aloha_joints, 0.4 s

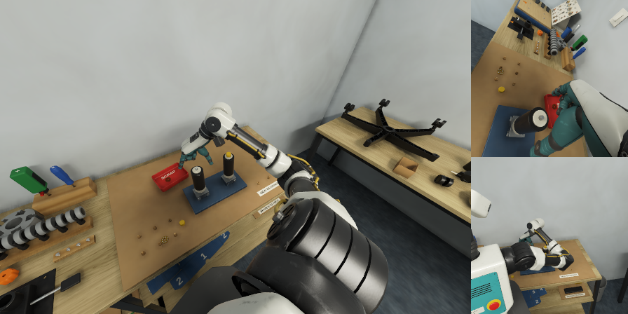R joints 18 53 115 78 -86 -25, 449 -329 227, 0 0 -100, 63 78 0, 72, tips 15 -12 123, 15 105 124, 6 44 74, -10 40 66, -21 39 59. Torso joints 336. Base. Head -51 42. Camera 64 -70 701, 43 -57 -70, -78 -62 3
[0.320, 0.924, 2.009, 1.367, -1.508, -0.428, 0.75, 0.015, -0.012, 0.123, 0.015, 0.105, 0.124, 0.006, 0.044, 0.074, -0.010, 0.040, 0.066, -0.021, 0.039, 0.059, 0.336, 0.000, 0.000, 0.000, -0.896, 0.739]

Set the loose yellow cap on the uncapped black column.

[0.164, 0.857, 2.236, 1.235, -1.476, -0.286, 0.46, 0.015, 0.009, 0.115, 0.015, 0.087, 0.122, 0.006, 0.043, 0.075, -0.010, 0.041, 0.065, -0.021, 0.039, 0.059, 0.336, 0.000, 0.000, 0.000, -0.896, 0.739]
